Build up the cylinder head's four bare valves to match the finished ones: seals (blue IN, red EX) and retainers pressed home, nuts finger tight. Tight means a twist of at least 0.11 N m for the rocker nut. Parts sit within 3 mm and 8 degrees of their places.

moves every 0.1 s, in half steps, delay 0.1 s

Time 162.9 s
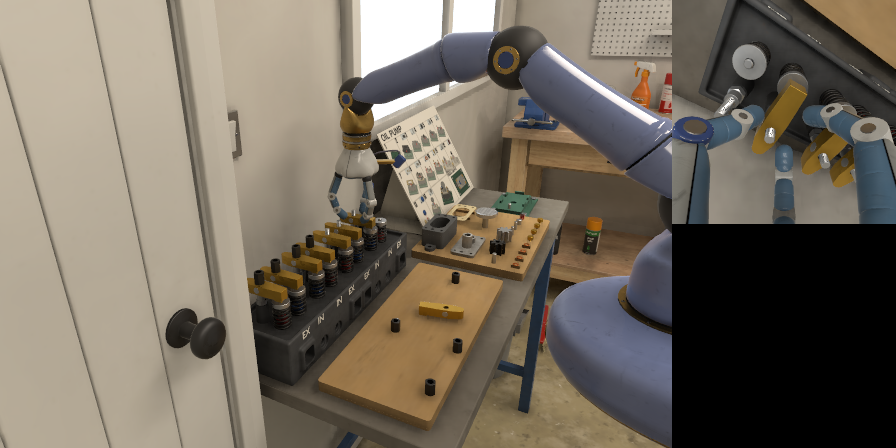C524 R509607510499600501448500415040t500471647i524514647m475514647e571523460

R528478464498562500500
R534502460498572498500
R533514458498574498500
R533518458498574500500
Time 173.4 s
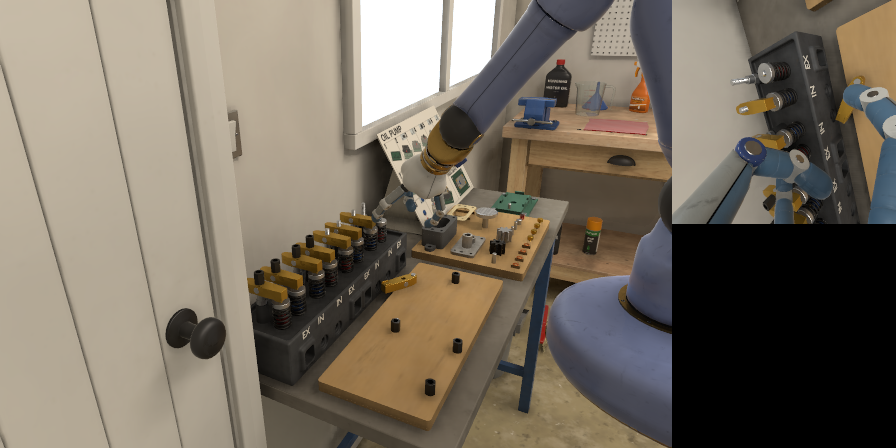C524 R532600493469576558504562421090t500528601i557532647m443533647e589493416

R506530485520488500500e485508510
R500538486524486501500t500499498e479512525
R498550484526486499500t500499497e454526524
R498560486528486499500e431542516
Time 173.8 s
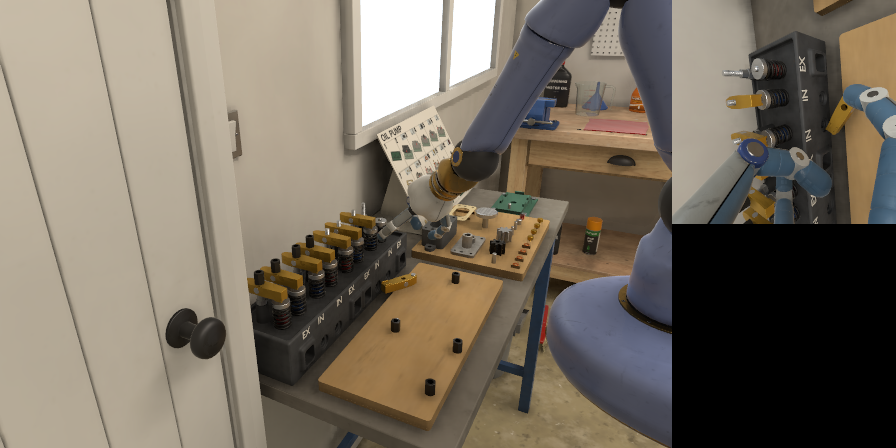C524 R532606490465567565511572432089t500528601i557532647m443533647e586494418

R497564488526486499500e418554508
R499566490524488497500
R499564490524488495500
R499558492522490495500
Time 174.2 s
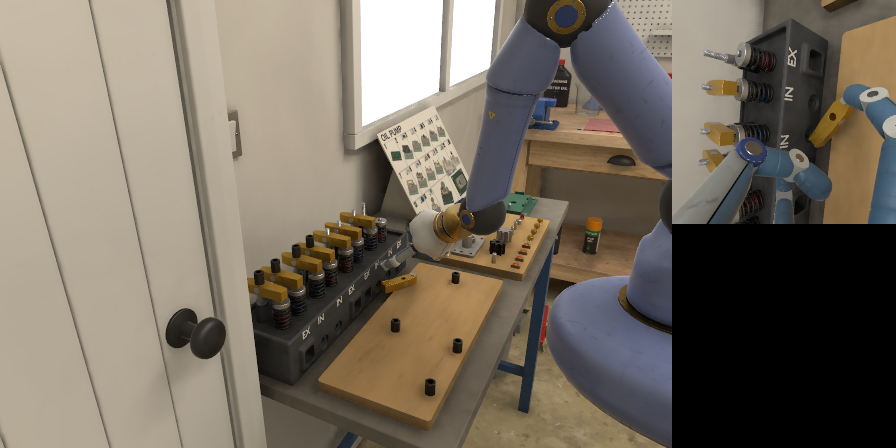C524 R532619488460555573518583448089t500527599i557532647m443533647e570505420

R499544494516494498500t500501501
R502526498510496499500
R502510500506498499500t500501502
R500502500
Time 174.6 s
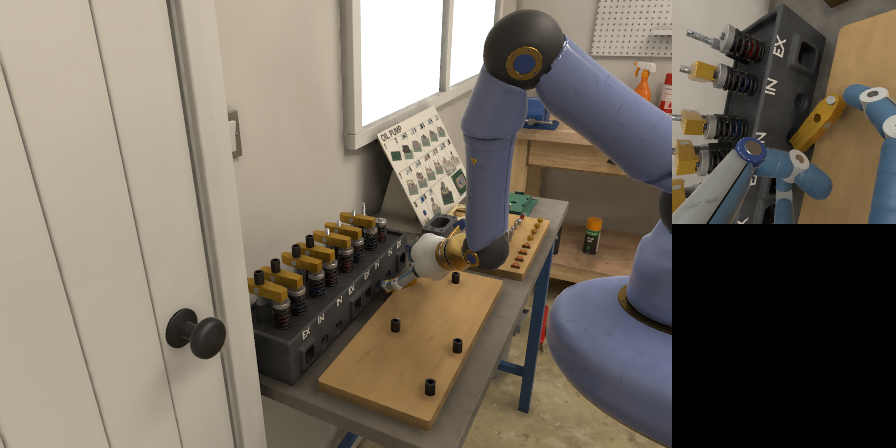C524 R532627487458548577523588458090t500528600i557532647m443533647e558517419

Rt500500502
R500500500t500500501
R500504504t500499498
R497512510t500499497
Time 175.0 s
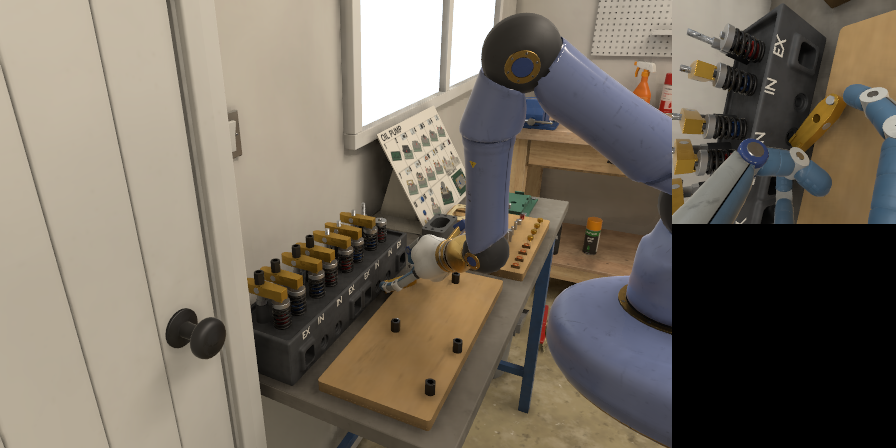C524 R532628487458547577522588458090t500528602i557532647m443533647e557519419

R494518517
R494524521498498500500
R494524521
R496520517
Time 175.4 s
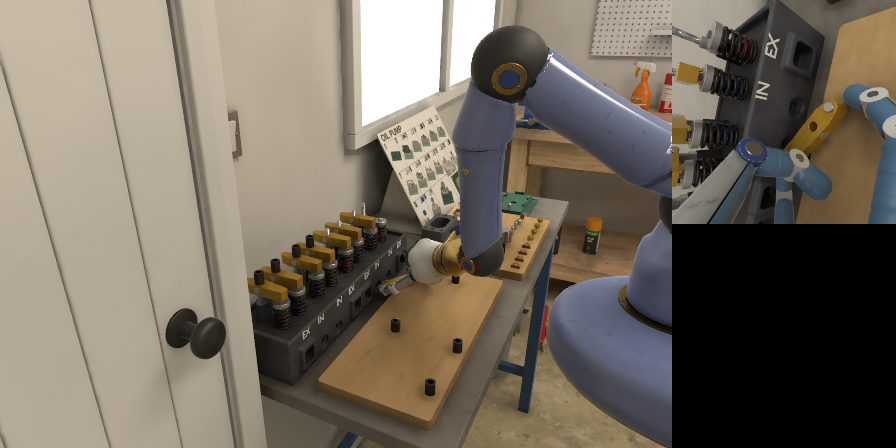C524 R531632491457548576523588458089t500527599i557532647m443533647e555522422

R495512509
Rt500501501
Ri500501499
Rt500501501i499503499
Rt500500502i499504499
Rt500500502i496500500m510494500
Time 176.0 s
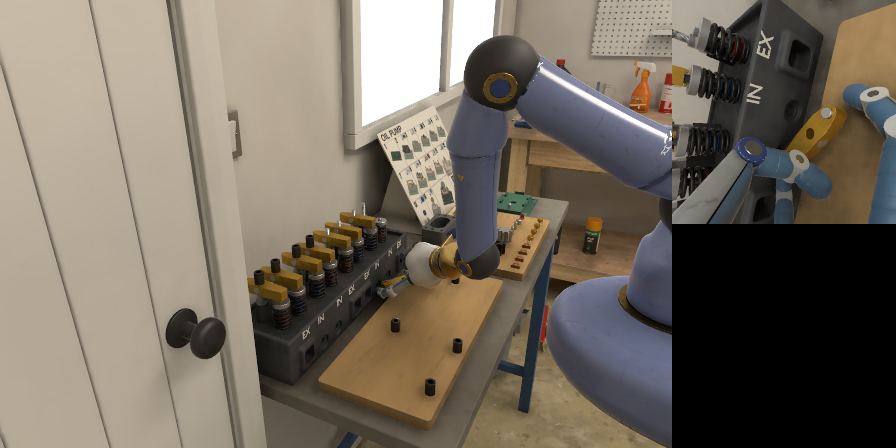C524 R530634493457548576523588458090t500528600i557532646m443533647e553525424

Ri485493500
Rt500500498i485492500
Rt500499497
Ri493497499m505498500
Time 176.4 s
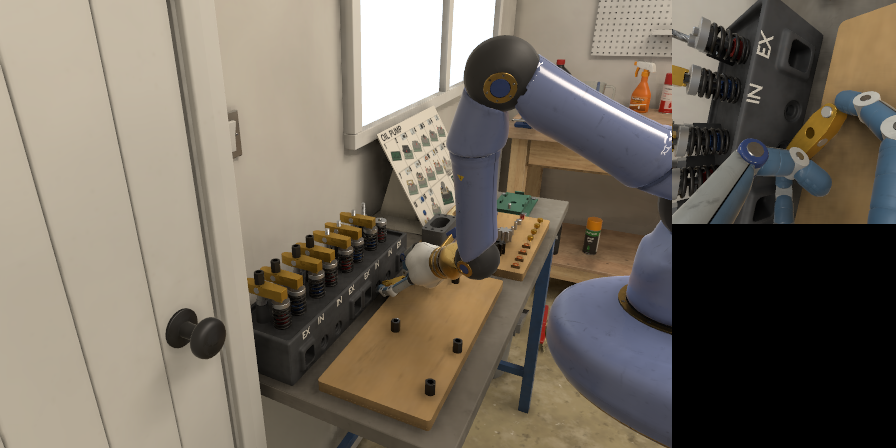C524 R530634492457548576523588458077t500528602i547528646m451528647e553525424

Rm508497500
Rm511496500
Rm514496500
Rm516496499
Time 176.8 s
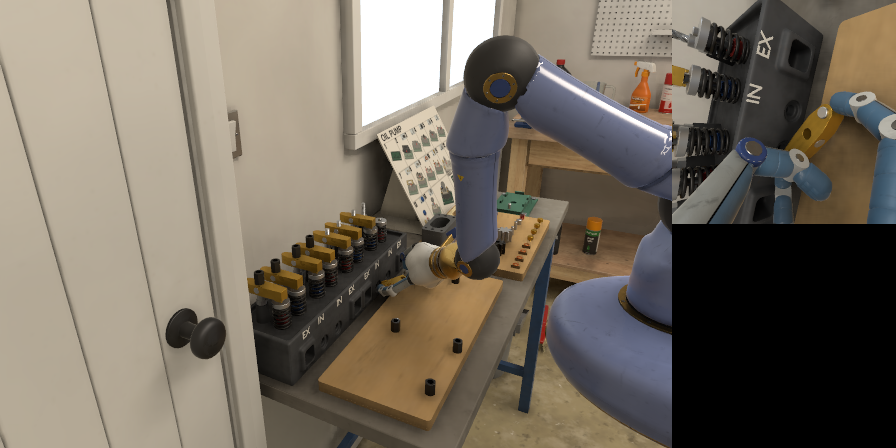C524 R530634492457548576523588458075t500527599i547526646m450527646e553525424

Rt500501501i493498500m516496499
hold
hold
R502490498
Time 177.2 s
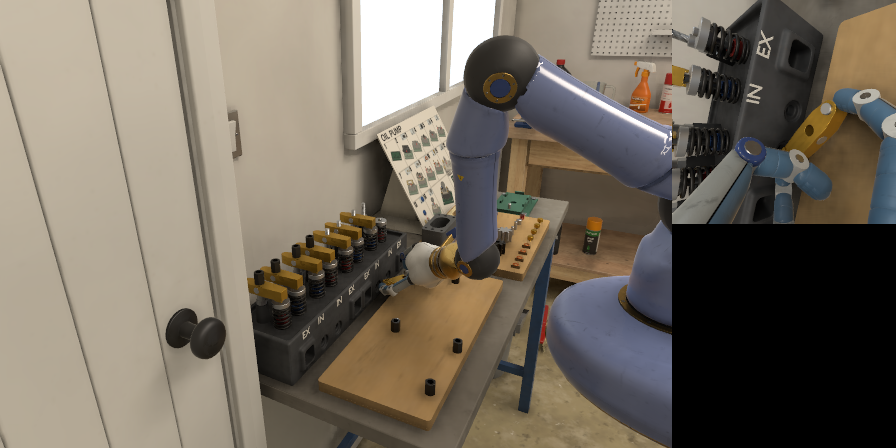C524 R530634493457548576523588458075t500528600i550527646m455526647e553525424

R505478495
R505472493496504496500
R505474493487508493500
R505484495479514490500
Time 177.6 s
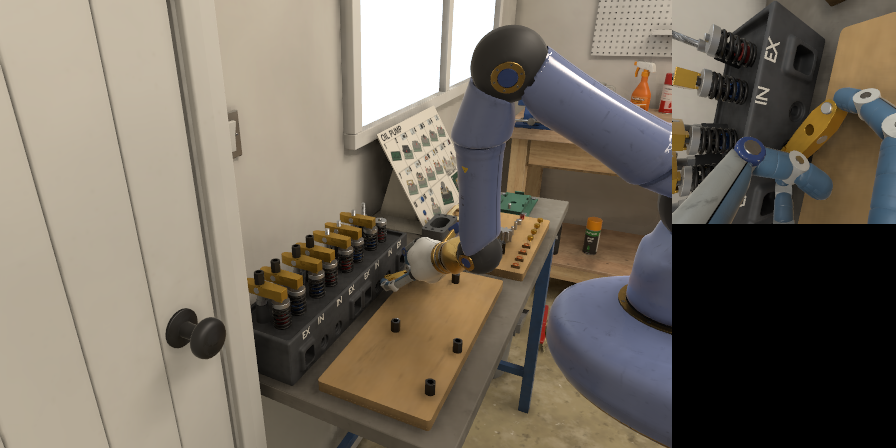C524 R531630492458549576523587456075t500528600i550527646m455525647e556521423

R506494501474518487500
R502500504470518485500
R504500504468518488500e520476485
R506500501469518490500
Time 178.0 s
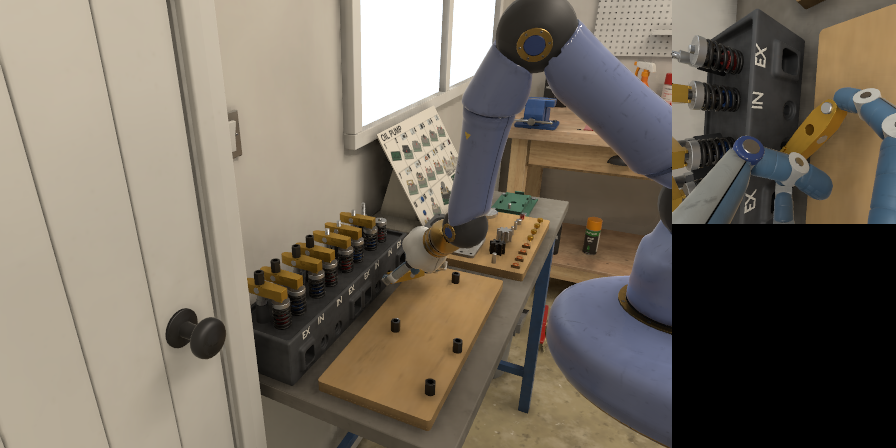C524 R532629491471565570524576439075t500528600i551527646m455525647e563512422

R506502501469520490500
R508504503467520490500
R506506501467518492500
R504502502467518494500
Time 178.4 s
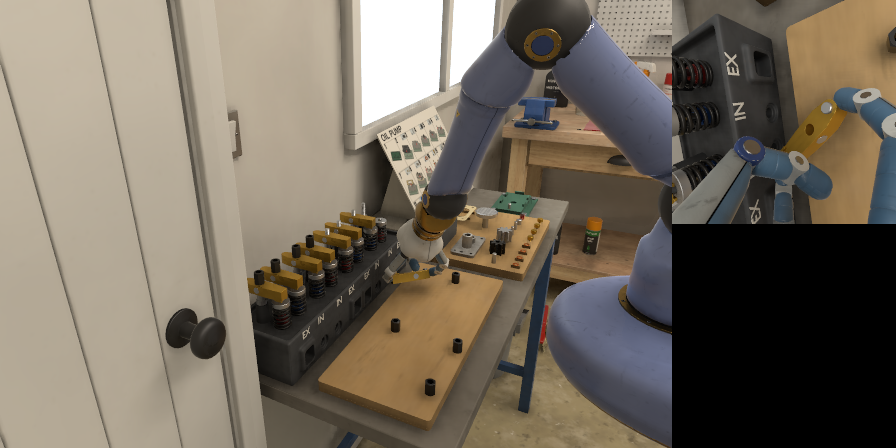C524 R534630491485582556518557420075t500528600i551526646m455525647e563512415

R506502501467518494500
R510504501467518494500
R514508502467520496500
R514508502468520498500
